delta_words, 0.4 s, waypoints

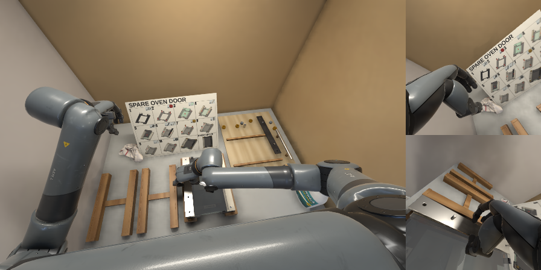R -69 682 214, 3 100 -3, -100 3 4, 16, tips 17 24 108, 26 66 109, 6 45 63, -14 42 57. L -303 426 338, 0 100 0, 14 0 -99, 35, tips 17 -21 123, 26 -72 125, 6 -73 125, -13 -40 66. Base. Camera 720, 0 82 57, 100 0 0

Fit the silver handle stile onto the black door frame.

R down 10 near 1 close 15t501507497i500493497m500500500r500500500 L right 0 close 1t500500500i500499499m500499500r500500500 B500500500
